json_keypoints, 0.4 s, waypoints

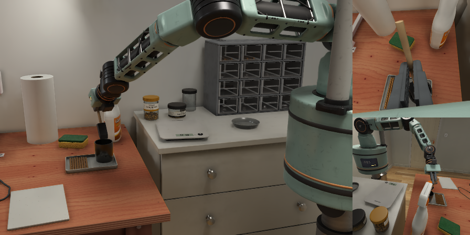R 661 426 166, 78 -14 -61, -17 -99 0, 7. Camera -473 1039 508, 73 -62 -28, -65 -76 0
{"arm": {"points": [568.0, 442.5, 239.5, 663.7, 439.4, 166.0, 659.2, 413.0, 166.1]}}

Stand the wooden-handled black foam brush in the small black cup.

{"arm": {"points": [567.3, 441.7, 173.1, 664.3, 434.6, 102.2, 661.0, 414.9, 102.3]}}
